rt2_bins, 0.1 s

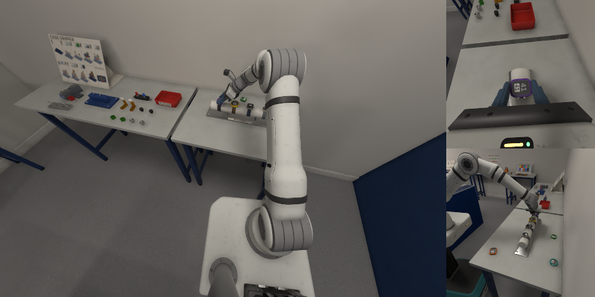R 715 240 112, 11 65 -75, 99 -17 0, 44. Camera -6 157 679, 55 5 -83, 9 -100 0

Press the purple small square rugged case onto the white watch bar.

0 128 128 128 128 128 127 115
